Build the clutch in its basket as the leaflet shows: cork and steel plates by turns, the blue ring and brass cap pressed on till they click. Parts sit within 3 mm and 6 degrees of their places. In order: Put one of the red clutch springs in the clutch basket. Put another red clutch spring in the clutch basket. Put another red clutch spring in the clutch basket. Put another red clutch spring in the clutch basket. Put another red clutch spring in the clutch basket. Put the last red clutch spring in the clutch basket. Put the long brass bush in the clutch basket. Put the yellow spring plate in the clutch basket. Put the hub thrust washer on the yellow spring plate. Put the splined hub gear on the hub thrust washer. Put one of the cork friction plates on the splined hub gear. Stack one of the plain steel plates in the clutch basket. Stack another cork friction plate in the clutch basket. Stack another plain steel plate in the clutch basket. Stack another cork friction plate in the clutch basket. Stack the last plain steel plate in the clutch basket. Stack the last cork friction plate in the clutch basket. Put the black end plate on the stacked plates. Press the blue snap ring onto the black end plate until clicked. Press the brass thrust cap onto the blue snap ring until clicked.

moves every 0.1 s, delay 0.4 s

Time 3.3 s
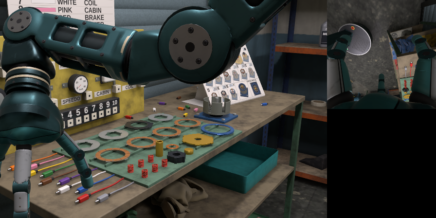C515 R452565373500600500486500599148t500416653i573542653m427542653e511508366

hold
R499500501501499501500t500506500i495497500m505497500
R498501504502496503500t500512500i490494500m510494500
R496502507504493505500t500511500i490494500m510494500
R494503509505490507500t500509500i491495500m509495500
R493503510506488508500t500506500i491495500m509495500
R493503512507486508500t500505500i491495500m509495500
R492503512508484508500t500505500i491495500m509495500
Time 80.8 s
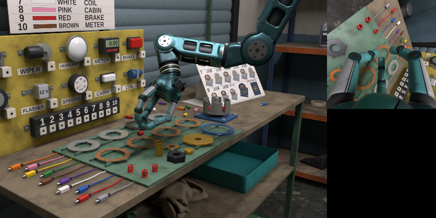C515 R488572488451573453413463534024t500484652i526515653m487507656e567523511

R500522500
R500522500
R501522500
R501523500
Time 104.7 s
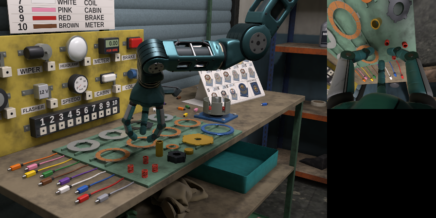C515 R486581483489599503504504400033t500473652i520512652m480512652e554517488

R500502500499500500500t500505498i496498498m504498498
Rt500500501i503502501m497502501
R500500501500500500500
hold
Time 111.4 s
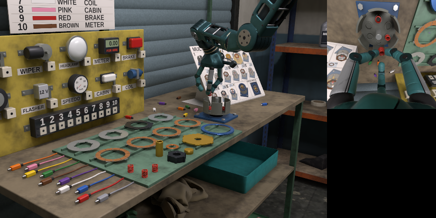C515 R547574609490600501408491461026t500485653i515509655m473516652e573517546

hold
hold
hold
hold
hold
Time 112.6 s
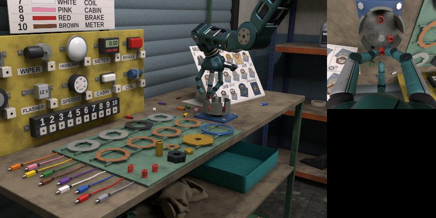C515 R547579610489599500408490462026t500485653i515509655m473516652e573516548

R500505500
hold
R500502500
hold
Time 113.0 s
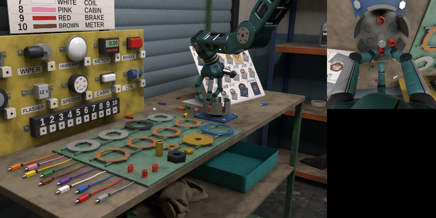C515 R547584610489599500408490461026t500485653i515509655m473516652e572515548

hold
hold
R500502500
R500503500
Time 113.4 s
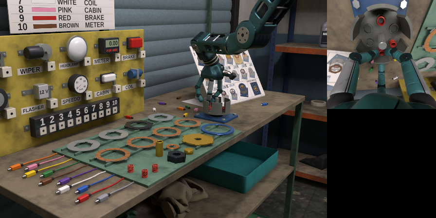C515 R547586610489599500408490462026t500485653i515509655m473516652e572515548

hold
hold
hold
hold
hold
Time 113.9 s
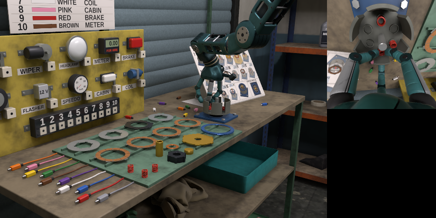C515 R547586610489599500408490461026t500485653i515509655m473516652e572515548

R500499500
R500498500
hold
hold
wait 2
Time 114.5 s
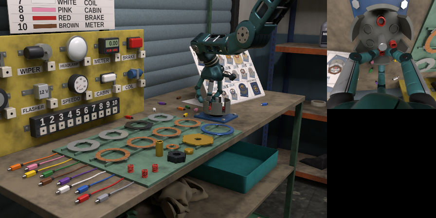C515 R547586610489599500408490462026t500485653i515509655m473516652e572515548

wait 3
R499501500
R499502500
hold
R500501500
hold
hold
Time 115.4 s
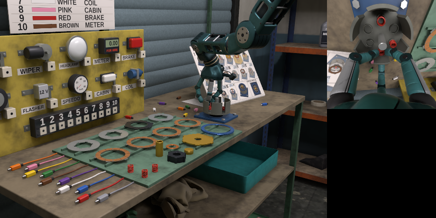C515 R547586610489599500408490462026t500485653i515509655m473516652e572515548

hold
R500499500
R500498500
hold
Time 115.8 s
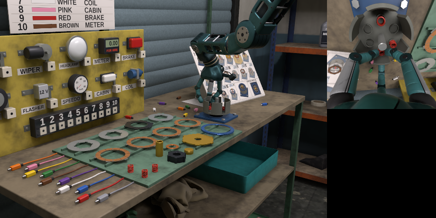C515 R547586610489599500408490462026t500485652i515509655m473516652e572515548

R500499499
hold
hold
R500500500
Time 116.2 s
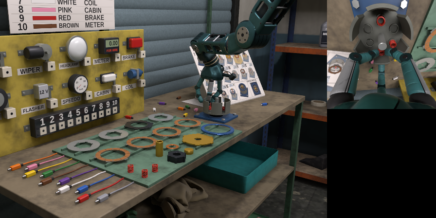C515 R547586610489599500408490462026t500485653i515509655m473516652e572515548

hold
hold
R500501500
R500503500
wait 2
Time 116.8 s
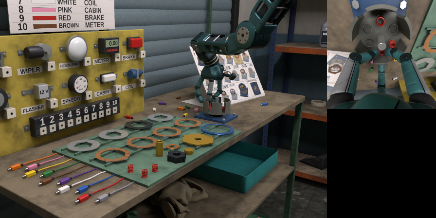C515 R547586609489599500408490462026t500485653i515509655m473516652e572516548

hold
hold
hold
R500499500
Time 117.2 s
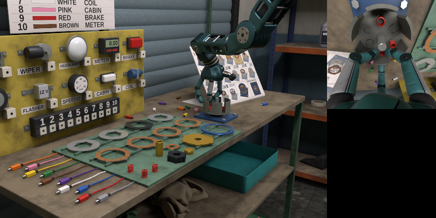C515 R547586609489599500408490462026t500485653i515509655m473516652e572515548

R500498500
hold
R499499501
hold
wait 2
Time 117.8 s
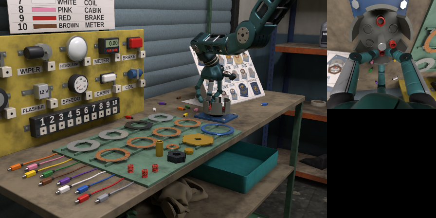C515 R547586609489599500408490462026t500485653i515509655m473516652e572516548

hold
hold
R500501500
R500503500
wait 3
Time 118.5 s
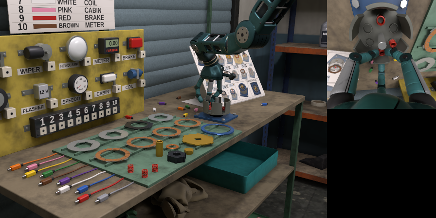C515 R547586610489599500408490462026t500485653i515509655m473516652e572515548

hold
hold
R500499500
R500498500
R501498499
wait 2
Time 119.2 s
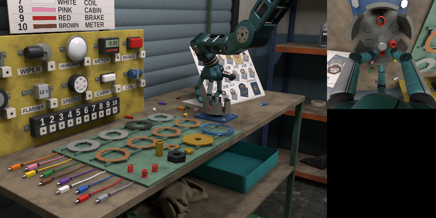C515 R547586610489599500408490462026t500485652i515509655m473516652e572515548

hold
hold
hold
hold
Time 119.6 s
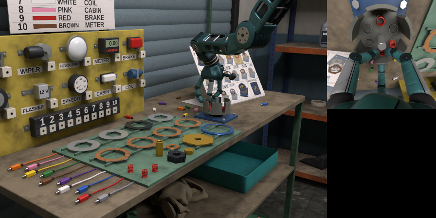C515 R547586609489599500408490462026t500485653i515509655m473516652e573516548

R501501500
R501502500
hold
R500501500
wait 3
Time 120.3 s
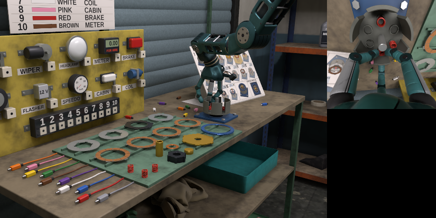C515 R547586610489599500408490462026t500485653i515509655m473516652e573516548

R500499500
R500498500
hold
R499499500
hold
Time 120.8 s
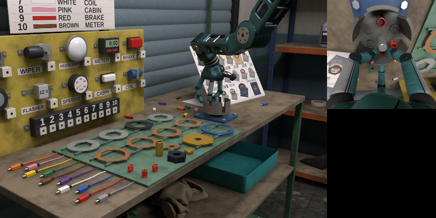C515 R547586610489599500408490462026t500485653i515509655m473516652e573516548

hold
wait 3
R500501500
R500503499
hold
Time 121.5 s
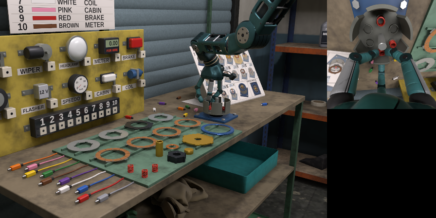C515 R547586610489599500408490462026t500485653i515509655m473516652e572516548

hold
hold
hold
hold
R501498500
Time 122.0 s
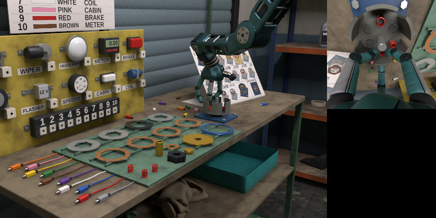C515 R547586609489599500408490461026t500485653i515509655m473516652e572516548

R501494500
R500487500
R499481500
R499478500
R500479500
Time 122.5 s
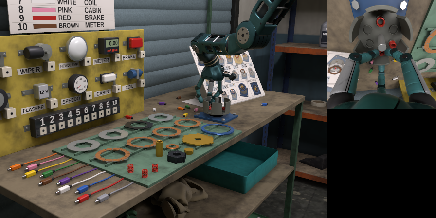C515 R547586609489599500408490462026t500485653i515509655m473516652e573516548

R500485501
R500492501
hold
R500499500
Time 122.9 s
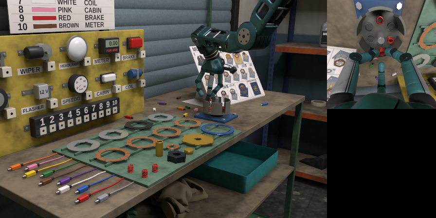C515 R547577609489599500408490461026t500485653i515509655m473516652e573516547

hold
hold
hold
R500508500499500499500
R500516501498500498500
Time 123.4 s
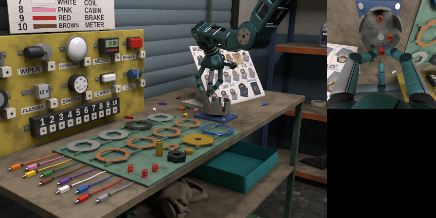C515 R547575609489599500408490462026t500485653i515509655m473516652e573516547

R500520501
R500518501
R500514500
R500509500
R500506500
R500504500
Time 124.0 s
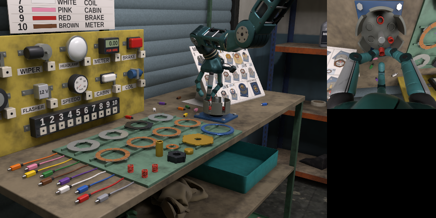C515 R547582610491600498408491462026t500485653i515509655m473516652e572515549

R500503500
R500503500
hold
hold
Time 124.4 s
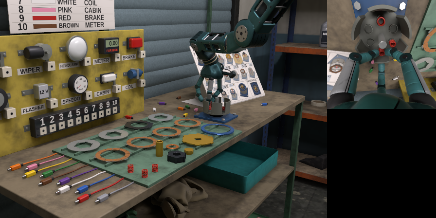C515 R547585610491600498408491462026t500485653i515509655m473516652e572514549

hold
R500501500
R500503500
hold
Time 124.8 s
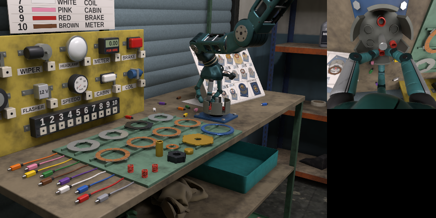C515 R547586610491600499408491462026t500485653i515509655m473516652e571514550

hold
hold
hold
hold
hold
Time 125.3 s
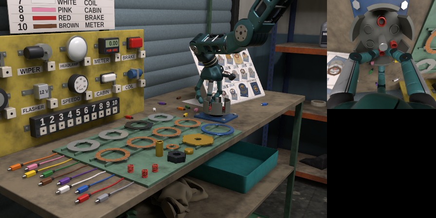C515 R547587610491600499408491462026t500485653i515509655m473516652e571514550

R500501499
hold
R500501500
hold
hold
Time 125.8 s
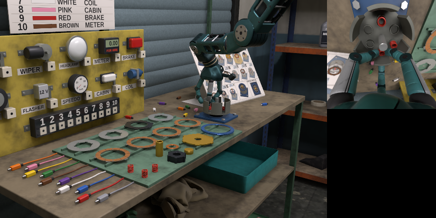C515 R547587610491600499408491462026t500485653i515509655m473516652e571514550

hold
Rt500497499i503502500
hold
Rt500497499
Rt500495500i503502499
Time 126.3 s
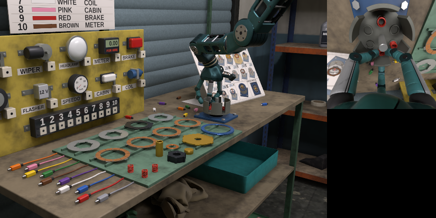C515 R547587610491600498408491462026t500485653i515509655m473516652e571514550

Rt500496501
Ri501501499
Ri499499499
Ri498499498
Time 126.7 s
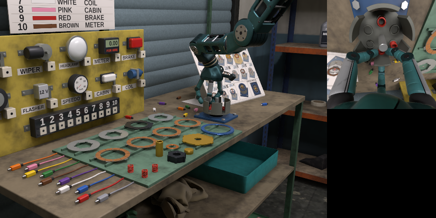C515 R547587610491600499408491462031t500481651i518510655m473516652e571514550

Ri498499499
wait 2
R500492500
R500484500
R500475500
R499471498
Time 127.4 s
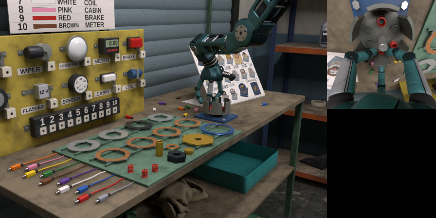C515 R547587610491600499408491462032t500478652i517510653m473516652e571514550

R497473493500498499500
R495480485499495499500
R492487474499492499500
R488491465499489500500
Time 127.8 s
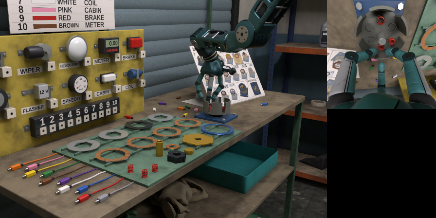C515 R547578610491600499408491462032t500478652i517510653m473516652e572515548

R484494456499487499500
R482496451499485499500
R482499448499483499500
R482501448499482499500
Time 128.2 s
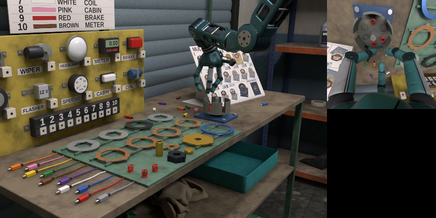C515 R544572600492600497412492452032t500478652i517510653m473516652e573520541

R482502448499482499500
R481503449499482499500
R481503448499482499500
R481504448499481499500
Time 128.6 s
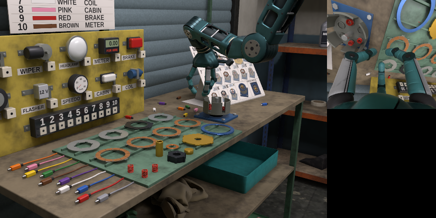C515 R536571579495600495426493433032t500478652i517510653m473516652e575525527

R482504448499481500500
R482505448499481500500
R482505448499481499500
R481505449499480499500
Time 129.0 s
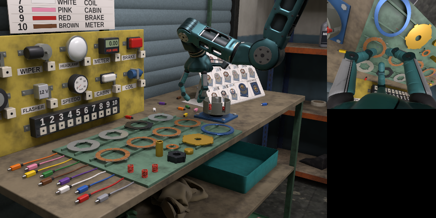C515 R529572558498600494446494416032t500478652i517510653m473516652e577528517

R481505449499480499500
R482505448499480499500
R481505448500480499500
R481506448500481500500
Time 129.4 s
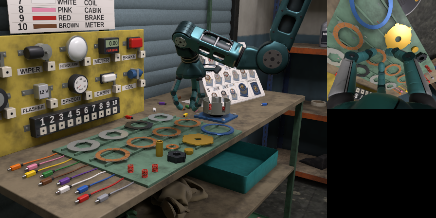C515 R521574536501600494471495405032t500478652i517510653m473516652e578529510

R481506448499481500500
R482507448499481499500
R482507448500482499500
R482508448500482499500
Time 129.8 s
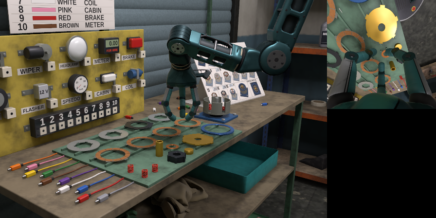C515 R513576515505600495499495400032t500478652i517510653m473516652e575528504

R481508448500482500500
R482509449500483500500
R484510453500485500500
R486510460500487500500
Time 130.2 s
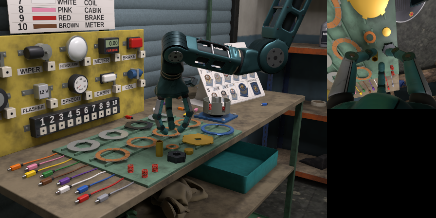C515 R506579493508600497525495403032t500478652i517510653m473516652e569526496

R490509472499491500500
R494508483499495500500
R497507492
R499504497
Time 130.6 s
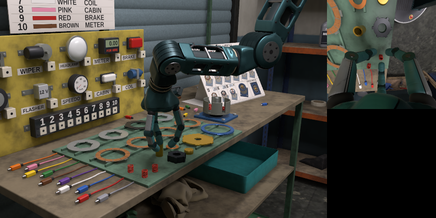C515 R499583474509600500546496411032t500478652i517510653m473516652e561520487

R500502500
hold
hold
hold
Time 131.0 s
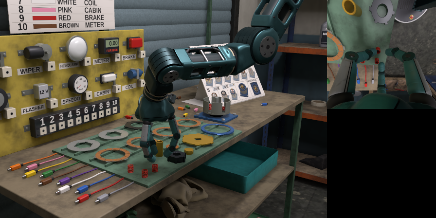C515 R497586469509600500550495413032t500478652i517510653m473516652e559518484

hold
R500507501t500499500i503502500m504498500
R500514501
R500515501m504498500
R500512500m504498500
R500509500m504498500
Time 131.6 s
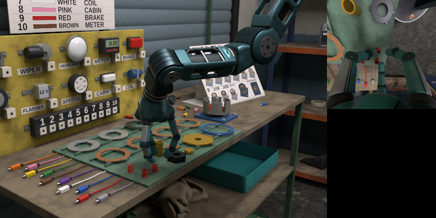C515 R497587469509600500550495413032t500478652i518510653m474515652e559518484

R500506500
hold
hold
hold
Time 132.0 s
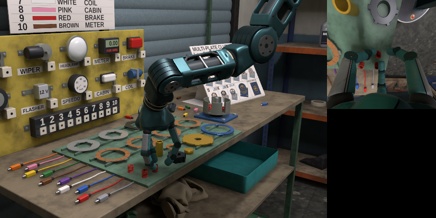C515 R497593469509600500550495413031t500477652i520512653m479512652e558517484

Rt500504501i503502500m503498501
hold
Rt500505500i503502499
Rt500504499i503502499m503498500
Ri504502500
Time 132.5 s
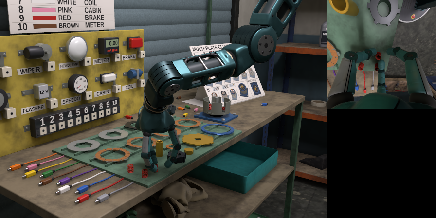C515 R497593469509600500550495413029t500478653i521512653m481511652e557517483

Rm503498500
hold
Rt500502499m503498500
Rt500503499
